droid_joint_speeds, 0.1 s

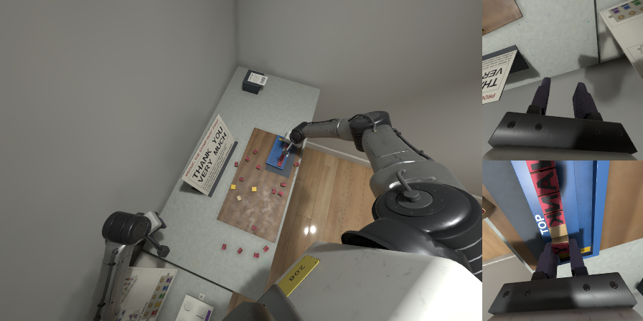R joints 30 54 -83 56 88 -27 64, 380 -528 52, 15 5 -99, 89 43 16, 23. L joints 22 34 -43 115 41 -105 51, 400 190 298, 0 0 -100, 0 100 0, 40. Torso joints 722. Base. Head -40 69. Camera 203 -36 966, 28 -23 -93, -64 -77 0

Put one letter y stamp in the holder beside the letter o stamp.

[0.01, -0.05, -0.05, -0.06, -0.10, -0.02, 0.10, 1.00, 0.00, 0.00, 0.00, 0.00, 0.00, 0.00, 0.00, 0.57, 0.000, 0.000, 0.000, 0.00, 0.00, 0.00]
